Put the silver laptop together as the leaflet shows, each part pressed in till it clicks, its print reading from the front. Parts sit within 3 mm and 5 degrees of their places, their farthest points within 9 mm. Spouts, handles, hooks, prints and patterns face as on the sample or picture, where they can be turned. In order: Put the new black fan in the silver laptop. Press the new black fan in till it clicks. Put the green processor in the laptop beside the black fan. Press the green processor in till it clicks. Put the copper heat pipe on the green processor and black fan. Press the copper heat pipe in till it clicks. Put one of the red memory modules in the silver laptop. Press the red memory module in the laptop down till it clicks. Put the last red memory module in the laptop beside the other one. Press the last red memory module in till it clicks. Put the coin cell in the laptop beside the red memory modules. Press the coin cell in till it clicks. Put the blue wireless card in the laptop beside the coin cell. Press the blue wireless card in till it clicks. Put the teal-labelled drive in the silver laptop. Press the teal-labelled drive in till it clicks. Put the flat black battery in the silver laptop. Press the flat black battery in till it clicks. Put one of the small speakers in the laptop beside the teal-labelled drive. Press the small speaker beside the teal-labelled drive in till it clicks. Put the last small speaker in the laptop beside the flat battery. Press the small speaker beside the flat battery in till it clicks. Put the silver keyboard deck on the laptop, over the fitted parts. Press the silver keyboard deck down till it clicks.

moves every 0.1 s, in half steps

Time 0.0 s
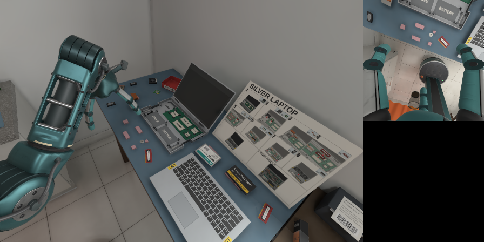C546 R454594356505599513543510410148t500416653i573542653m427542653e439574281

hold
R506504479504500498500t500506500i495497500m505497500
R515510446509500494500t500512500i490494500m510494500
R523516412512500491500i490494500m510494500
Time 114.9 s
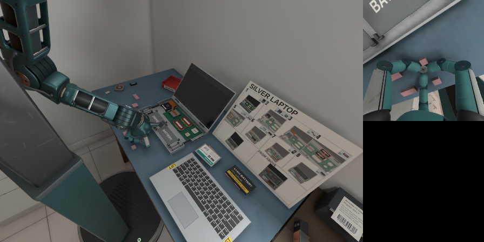C546 R471654367500600500459500409017t500484636i515509636m485508636e408563357

Rt500504500i496498500m504498500
Rt500501500i496498500m500500501
Rt500500499i498499498m502499498
Rt500502497i496498496m505497496
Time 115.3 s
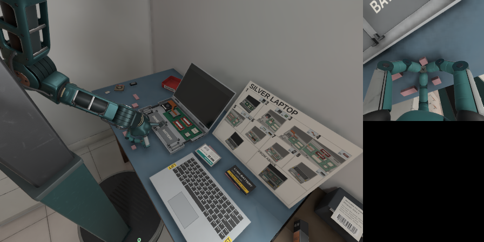C546 R471653367500600500459500409014t500484636i513508637m487508637e408563357

Rt500502498
Ri496498497m504497497
Rm505497497
hold
hold
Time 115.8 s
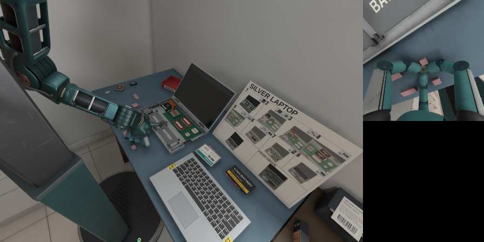C546 R471654367500600500459500409014t500484636i513508636m487508636e408563357

R502494501
R502486501
R500474500
R504466501501500498500
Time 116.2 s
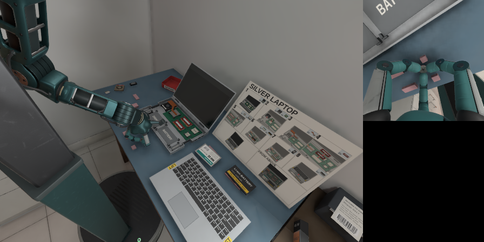C546 R472650367500600500459500409014t500484636i513508636m487508636e406562357

R529466504501500496500
R559474512502500494500i495497497
R588482519502500494500m505497496
R605488524500502493500t500503498
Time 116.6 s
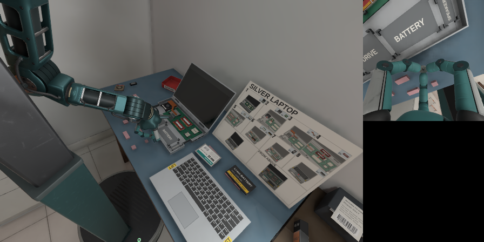C546 R485645369504600501459502409014t500484636i513508636m487508636e412565354

R617492528m506496496
R620496530498502496500
R617498530496502499500
R612502531493502502500i494497496
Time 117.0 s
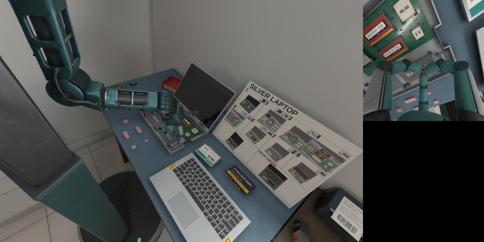C546 R510644375506600498458501409014t500484636i513508636m487508636e433570351

R598506526495502504500t500504498i494496496m507496495
R579508522496502505500
R546514512
R515518504
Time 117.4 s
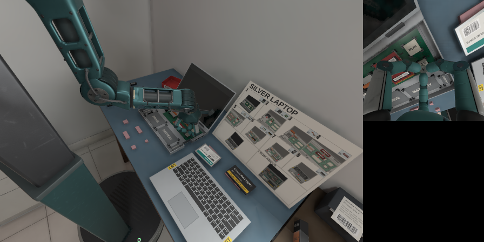C546 R524647379502600496457497410014t500484636i513508636m487508636e452571354

R498516499
R498508499
hold
hold
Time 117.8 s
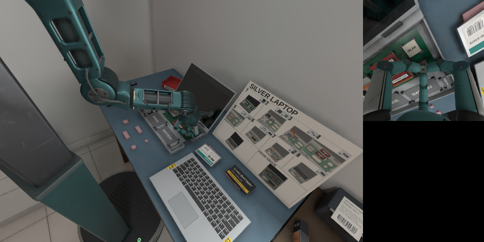C546 R524648379503600496457497410014t500484636i513508636m487508636e452571354

hold
R500504500496500499500
R500508500493500500500
R500508500494500501500
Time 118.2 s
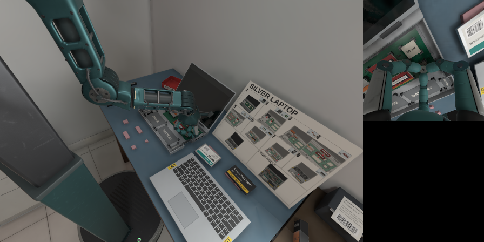C546 R524649379503600493457495410014t500484636i513508636m487508636e453571355

R500506500497500500500
R500504500
hold
R500502500
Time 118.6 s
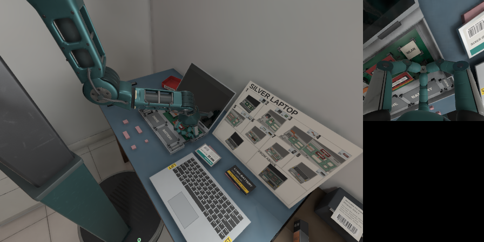C546 R524650379503600492457494410014t500484636i513508636m487508636e453571355

hold
hold
hold
Rt500502499i497498498m504498498
Rt500501500i499500500m501500500
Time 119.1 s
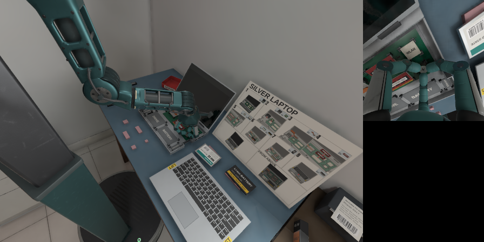C546 R524650379503600492457494410014t500484636i513508636m487508636e453571355

Rt500499500i501501500m499501500
Rt500498500i502501500m498501500
hold
hold
R500498500
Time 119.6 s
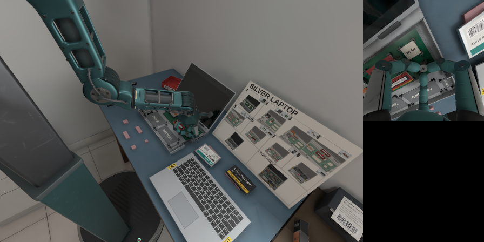C546 R524650379503600492457494410018t500483636i515509636m485509636e453571355

R500494500
R500492500
hold
Ri501500500
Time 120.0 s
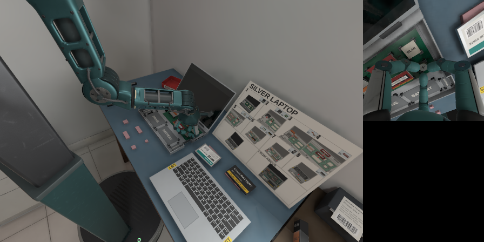C546 R524649379503600492457494410018t500482636i515509636m485509636e453571355

hold
hold
R500500500508488503500t500505500i496498500m504497500
R503502500515478506500
R503504500514482505500
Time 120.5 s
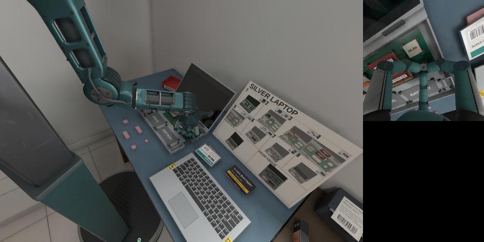C546 R524649379501600497464498407012t500486636i513508636m487507637e455570355

R503508500t500504500i496498500m504498500
R500516500t500499500i499500500m501499499
R499520502t500501500i499499500m502499500
R499524502m501499500
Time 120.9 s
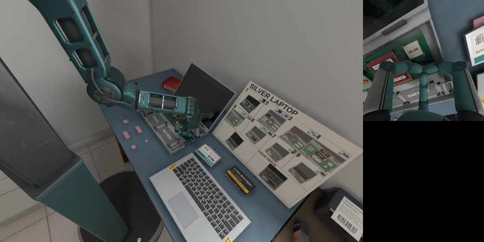C546 R524651379501600500467500406007t500488635i511506635m489506635e457570354

R499528502t500500501
R500532500
R500532500
hold
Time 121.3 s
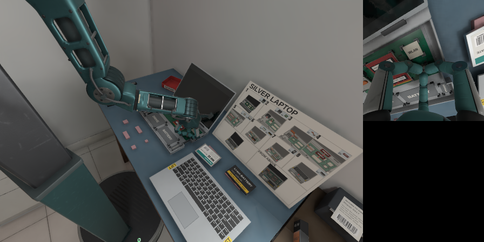C546 R524652379501600501467501406007t500488633i511506634m489506633e458570355

hold
R499516502t500499502m501499502
R499500502t500497503i502501503m499501503
R499486502t500494502i504503502m496502502
R498472499t500494502i505503502m495503502
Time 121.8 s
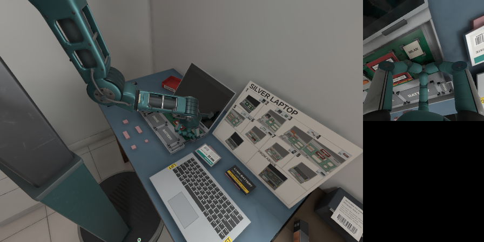C546 R524651379500600500467500406011t500486636i512507636m488507636e456570354

R489466492
R480472487i502501500
R481484488
R490492493
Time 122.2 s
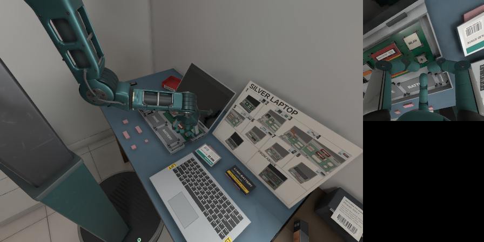C546 R521645377501600500467500406019t500482637i515509636m485509637e452571354

hold
hold
hold
hold
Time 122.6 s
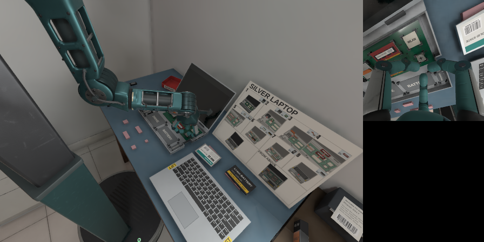C546 R521645377500600500467500406019t500482637i515509636m485509637e451571354

R483496522500488493500t500498500i502501500m498501500
R465494546500476483500t500492500i507504500m493504500
R448494566501468476500t500488500i511506500m489506500
R437492578502462474500
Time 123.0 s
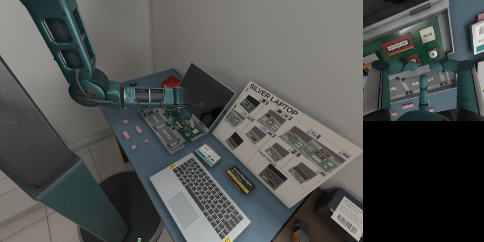C546 R515643385511599500481503402032t500475637i521512636m479512637e443571353

R429490584503456472500t500494500
R427490588503452472500
R424492588502452474500
R421492588502450477500
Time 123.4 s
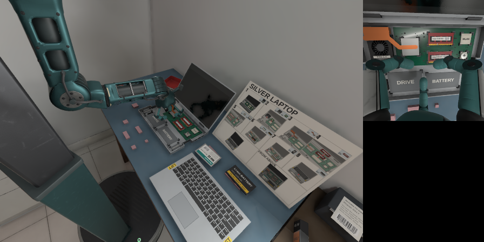C546 R501641403529595507514503401044t500469637i526515636m474515637e434570346

R418494586503450480500
R413494582505450484500
R408494576504450488500
R401496568503450490500
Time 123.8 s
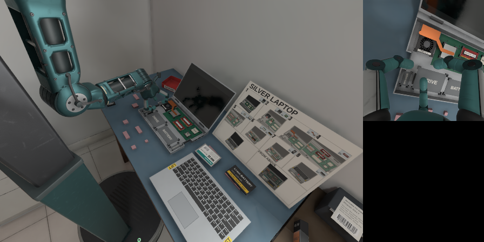C546 R483640421536591521548501412045t500469637i526515636m474515637e436570340

R398496563502450491500
R394498558502452494500
R391500556498454496500
R388502553496456499500
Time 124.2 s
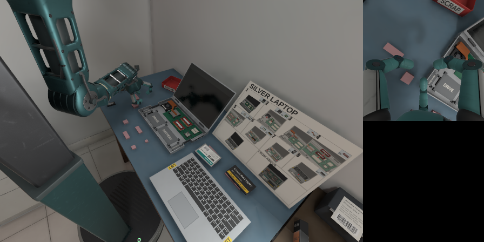C546 R461639434533589533575497434045t500469637i527515636m474515637e442570341

R389504552490458503500
R387504550485462504500
R386506549482464501500
R387508548480468503500
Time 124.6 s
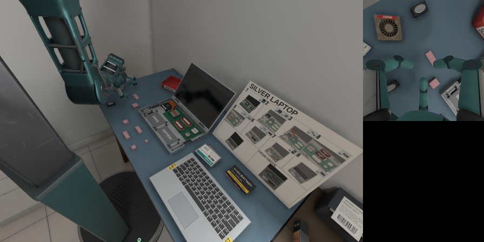C546 R437640444524592532590492458045t500469637i527515636m474515637e444571354

R389508544479472502500
R394508541479476502500
R406510535482480501500
R427512528486484502500
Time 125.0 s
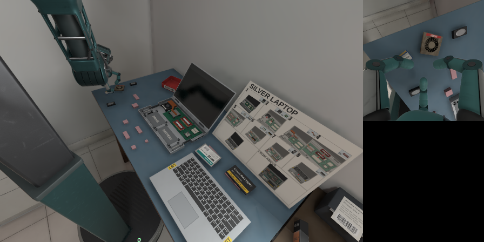C546 R415642452519596523596487476045t500469637i527515636m474515637e439568373

R459516514492492501500
R486518505
R500516500
R503508500
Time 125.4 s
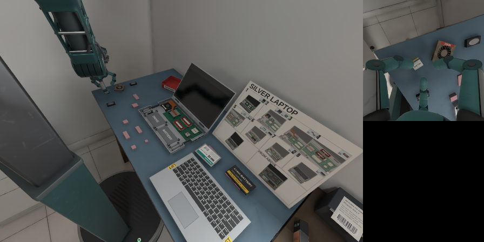C546 R410646454518597519597486480045t500469637i527515636m474515637e436566380

R500504500
R500502500
hold
hold
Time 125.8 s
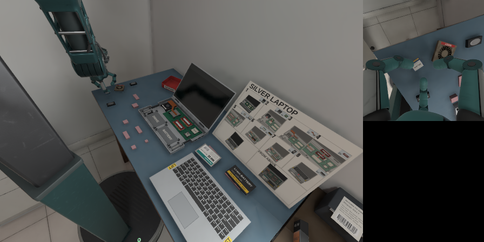C546 R410646454517597520597487480045t500469637i527515636m474515637e436566380

R500504507
R500510513
R500516510500502500500
R500520503
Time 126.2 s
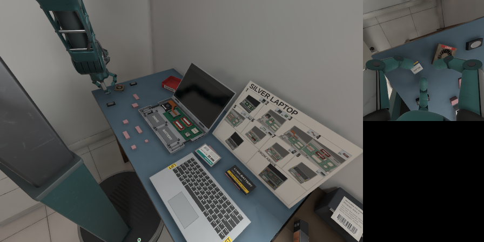C546 R410648456517597519597487479045t500469637i527515636m474515637e435565383

R499518502
R500516500
R500514500
R500510500
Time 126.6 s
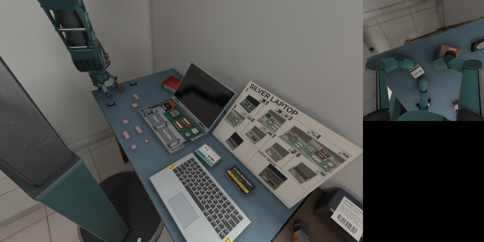C546 R410652456518597519597487479045t500469637i527515636m474515637e435564385

R500504500
hold
Rt500498501i499500500m501499500
hold
Rt500499500i498499499m502499499
R497502498t500504499i494497498m506496498
R495504496t500506497i492495496m508495496
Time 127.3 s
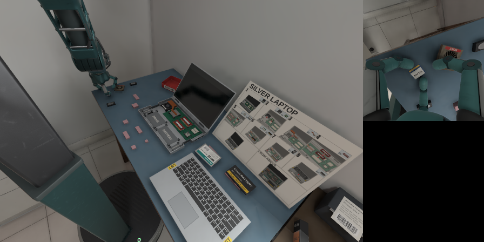C546 R410652456517597520597487479041t500469636i525514636m476514636e434564385

Rt500506498m508496497
Rt500504499i494497498m506497498
R500498500t500503500
Rt500504499i497498500m504498498
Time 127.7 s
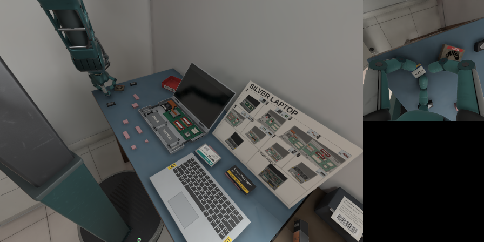C546 R409653456517597519597487479028t500474635i517510633m481511634e434564385

Rt500505499i497498500m505497498
Rt500506498m506497498
Ri498499500
R500502500i498499500m507496497
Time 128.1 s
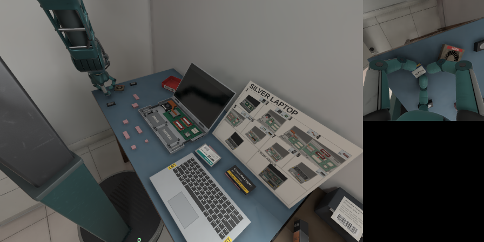C546 R409652456517597520597487479025t500475636i514508633m481511635e434564385

hold
hold
R500496500
R500488500
R500474500
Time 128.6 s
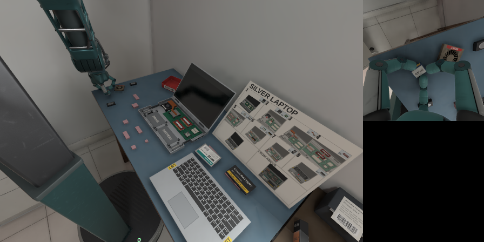C546 R409651455517597519597487479024t500475636i513507633m482511636e434565384

R502466497500504500500
R509472482500524500500t500505499i498499500m505497498
R517486468498546499500t500504500
R518498463498550499500t500502503i500500504m500500504
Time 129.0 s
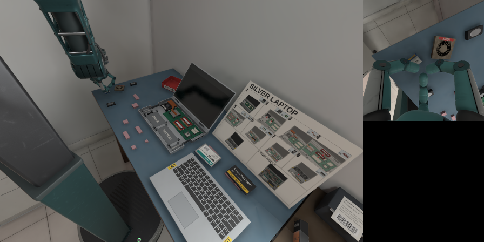C546 R411646452520597516592487463013t500482634i512507633m489506632e436567377

R510500480t500503503i500500504m500500505
Rt500503502m500500504
Rt500501500m500500501
Rt500502499i497498498m503498498
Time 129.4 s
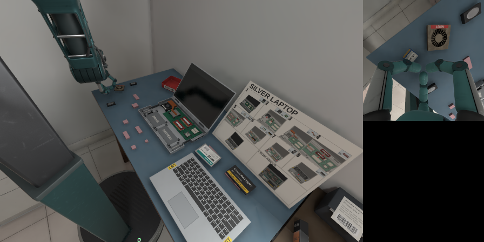C546 R413646449522597513587486453011t500485636i512507637m489507637e437568374

R494494511500488500500t500499499i500500498m500500498
R488488523500472500500t500492500i507504500m493504500
R482486531502462501500t500485502i514508501m485509501
R482490534502460501500t500486501i514508501m485509501
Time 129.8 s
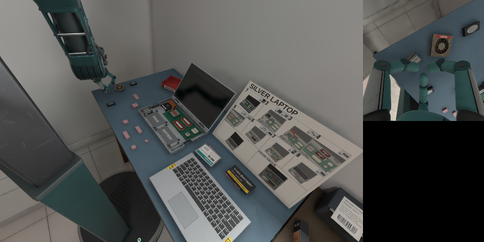C546 R410644453520597517594487467023t500478636i516509636m484509636e436567378

R488498526502472501500i510506501
R494510511499488502500
R498516499
R500510500500500500500
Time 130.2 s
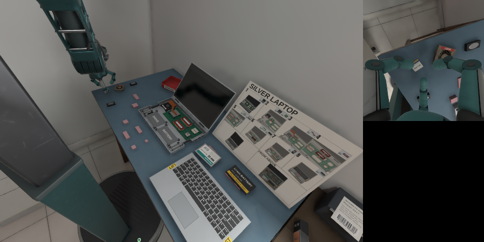C546 R409646457517597519597487480044t500469637i526515637m474515636e435565383

R500506500
hold
hold
hold
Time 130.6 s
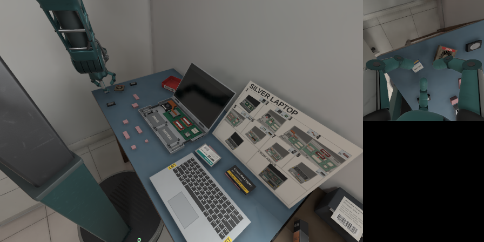C546 R408646457517597520597487479044t500469637i526515637m474515636e435565383

R502510501500502500500
R503520502
R503524502500502500500
R502522501
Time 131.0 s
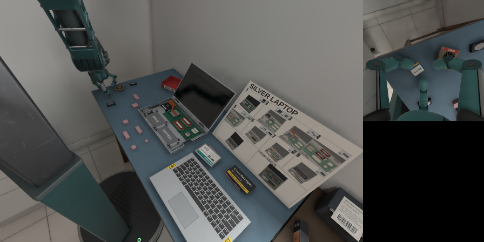C546 R409650457517597519597487478044t500469637i526515637m474515636e434564385

R500518503
R500512500
hold
hold
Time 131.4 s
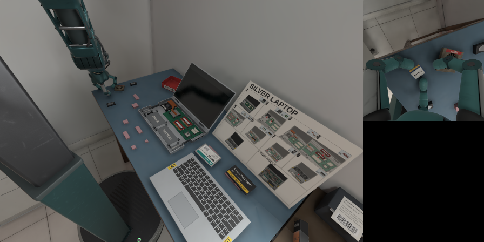C546 R409652457517597519597487478044t500470636i526515637m474515636e434563387

R500502500
R500504500
hold
hold
R500504497t500506501i495497500m504497501
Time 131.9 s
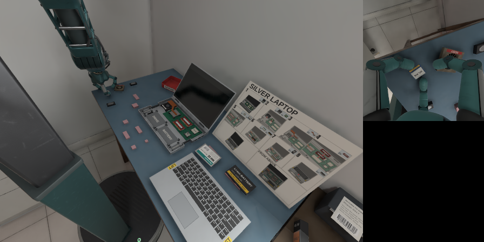C546 R409653457517597519597487478044t500470636i526515637m474515636e434563387

R498504496t500512501i490494500m509495501
R498504496t500512501i489494500m510494501
Rt500509500i489494499m510494500
Rt500498498i500500498m502499498
